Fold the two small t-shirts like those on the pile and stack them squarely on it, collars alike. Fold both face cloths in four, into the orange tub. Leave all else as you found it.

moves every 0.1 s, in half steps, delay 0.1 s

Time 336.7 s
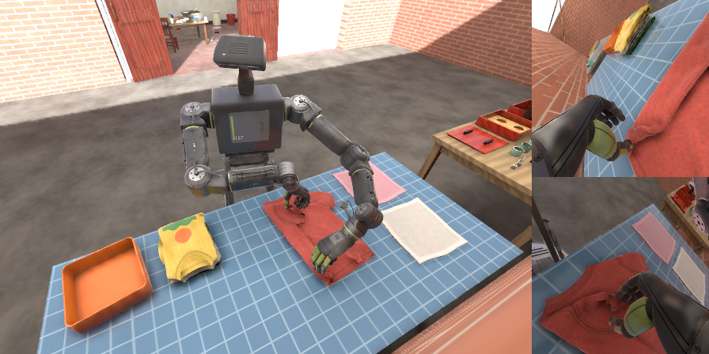C543 R526693415487599491581516557035t515522624i521571626m504572625r487573622l473574609e439647399 L549691350498597474597509524036t515479625i521428626m504428625r487428621l473425609e587648437

R481510493517504471500 L476502500505508469500e481472473
R485512494518504473500 L480504501505508471500e482472475
R489510496518504475500 L484502501503508471500
R489512498516504475500 L488506500504508473500
R491518497514504477500 L490512502504508475500
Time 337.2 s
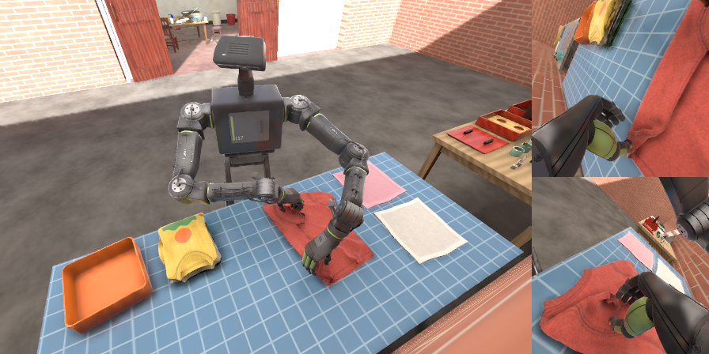C543 R523695414513599508583485554035t515522624i521571626m504572625r487573622l473574609e424660403 L545692350524594477597480516036t515479625i521428626m504428625r487428621l473425609e582642430

R493520497513504480500 L492518501502508477500
R496520499511504480500 L492520503503506479500
R498516498508504487500 L494516503502504486500
hold
hold
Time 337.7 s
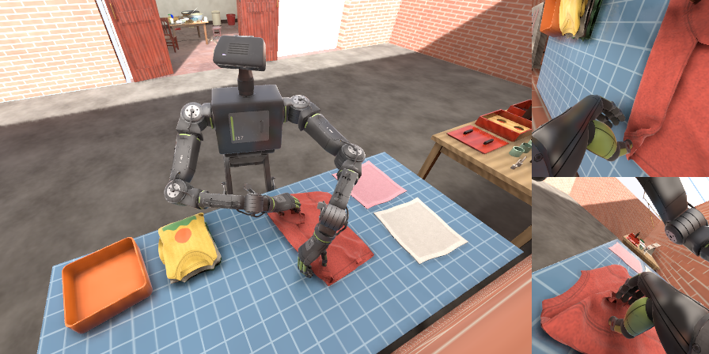C543 R523699413529594518581466548035t515522624i521571626m504572625r487573622l473574609e419668407 L544696350539589478592462510036t515479625i521428626m504428625r487428621l473425609e578641427

R498500502500500500500
hold
R501502504 L500502502
R512502510500498500500 L513502504
R523500516 L525502504
